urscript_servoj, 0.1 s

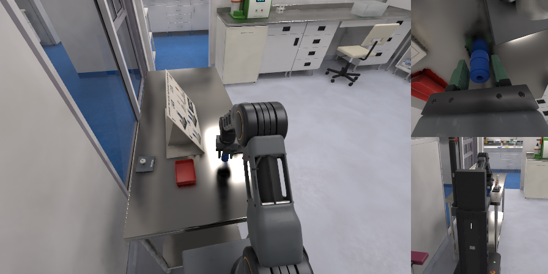R joints 4 45 92 0 42 8, 561 -39 37, 0 0 -100, -21 -98 0, 44. Torso joints 565. Base. Head -10 45. Camera 20 152 720, 70 -12 -71, -17 -99 0
servoj([0.0766, 0.7917, 1.6066, -0.0023, 0.7414, 0.1384])
rq_move(136)
set_torso([0.565])
set_base([0.000, 0.000, 0.0000])
set_head([-0.1731, 0.7861])

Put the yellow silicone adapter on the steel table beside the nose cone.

servoj([0.0764, 0.7585, 1.6126, -0.0024, 0.7680, 0.1385])
rq_move(163)
set_base([0.000, 0.000, -0.0001])
